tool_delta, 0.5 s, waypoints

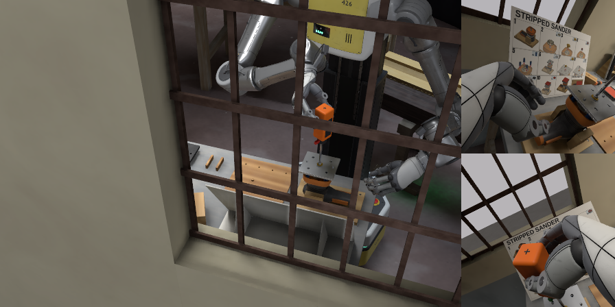R 231 1014 1263, 56 54 -63, -75 1 -66, 36, tips 14 24 134, 25 75 135, 7 76 135, -11 76 131. L 386 1211 1206, -71 57 42, 51 0 86, 27, tips 15 -29 134, 24 -72 136, 6 -72 135, -11 -73 131. Base. Camera 1358, -3 67 74, 100 4 0

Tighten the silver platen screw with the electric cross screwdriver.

R497501503500500500486t503542484i497476492m499485494r500493498 L500500500500500500501t500500500i500499500m500500500 B500500500
